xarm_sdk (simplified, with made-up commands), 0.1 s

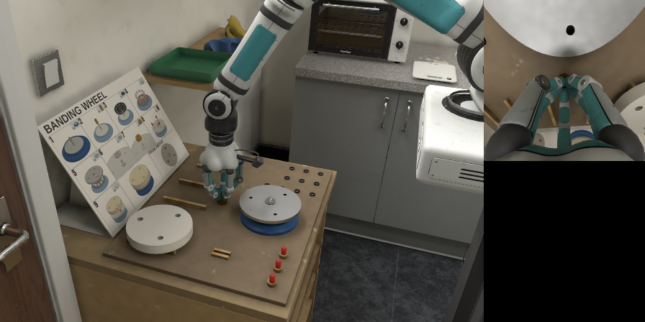R 599 84 892, -1 0 -100, 87 49 0, 8, tips 0 -12 147, 11 -3 147, 7 10 147, -7 10 147, -12 -4 147. Base. Camera 231 990 1562, 28 -81 -51, -94 -34 2
arm.set_servo_cartesian([599.1, 83.7, 892.3, -179.7, -0.1, 119.3])
arm.set_gripper_position(42)
arm.move_thumb(0.0, -11.6, 146.9)
arm.move_index(11.2, -3.3, 147.0)
arm.move_middle(6.8, 9.8, 147.1)
arm.move_ring(-7.2, 10.0, 147.2)
arm.move_little(-11.6, -3.6, 147.0)
base.move(0.0, 0.0, 0.0)

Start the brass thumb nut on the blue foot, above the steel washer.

arm.set_servo_cartesian([598.7, 84.1, 900.7, -179.8, -0.1, 119.3])
arm.set_gripper_position(59)
arm.move_thumb(0.0, -14.6, 146.9)
arm.move_index(13.6, -4.8, 147.0)
arm.move_middle(8.8, 11.8, 147.1)
arm.move_ring(-8.2, 11.5, 146.7)
arm.move_little(-14.1, -4.1, 147.0)
base.move(0.0, 0.1, 0.0)
